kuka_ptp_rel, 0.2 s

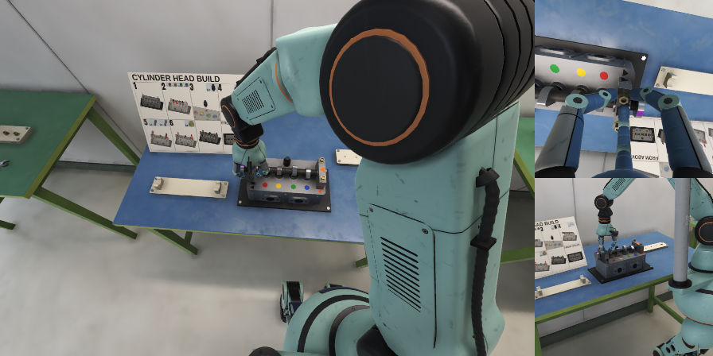R joints -36 27 105 -6 43 -28, 378 288 162, -1 -1 -100, 37 93 -1, 22, tips 0 -19 146, 16 9 146, -16 9 147. Torso joints 283. Base. Camera 38 215 736, 49 3 -87, 7 -100 0

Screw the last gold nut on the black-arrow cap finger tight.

PTP_REL {A1 -0.13, A2 -0.06, A3 0.11, A4 -0.44, A5 -0.10, A6 -24.61}
